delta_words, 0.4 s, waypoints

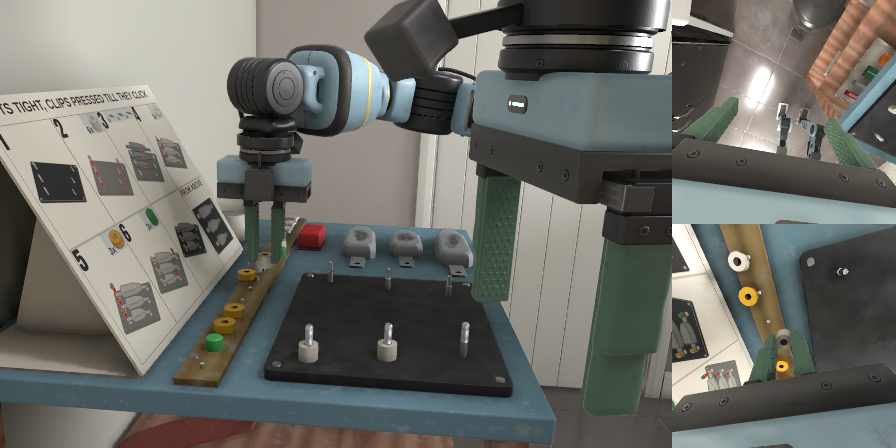R -85 235 739, 0 100 0, 100 0 -9, 19. L 106 120 277, 0 100 0, -16 0 99, 110. Base. Camera 303, 1 25 97, 100 -3 0

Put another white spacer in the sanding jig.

R right 123 up 18 near 88 tipaway 0 close 19 L right 0 tipaway 0 B500500500
